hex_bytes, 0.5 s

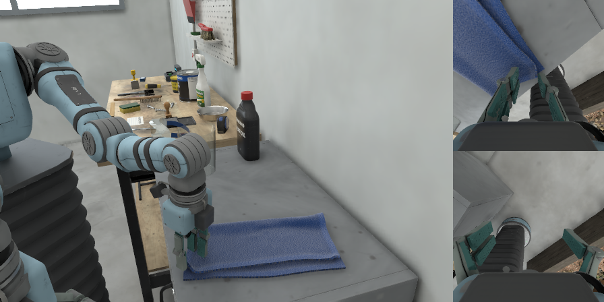R -211 345 201, 0 100 0, -49 0 -87, 120. L -95 447 516, -9 99 14, -56 7 -83, 36. Camera 1391, -2 41 91, 100 5 0

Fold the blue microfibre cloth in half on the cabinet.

8008008008008008000008A06FE6C195080AABFB11
